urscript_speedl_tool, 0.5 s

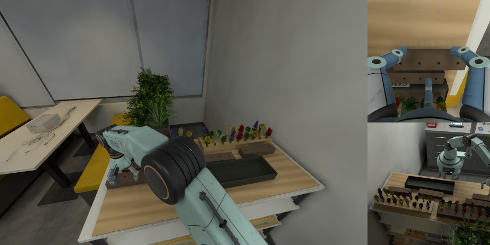R -283 551 371, 1 100 0, -94 1 34, 97, tips 0 -57 146, 49 28 146, -49 28 146. Base. Camera 660, 0 54 84, 100 0 0

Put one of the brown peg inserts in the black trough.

speedl(in_tool([-0.021, 0.016, 0.079, 0.00, 0.00, 0.00]), a=5)
rq_move(80)
set_thumb([0.000, 0.000, 0.000])
set_index([0.000, 0.000, 0.000])
set_middle([0.000, 0.000, 0.000])
set_base([0.000, 0.000, 0.000])
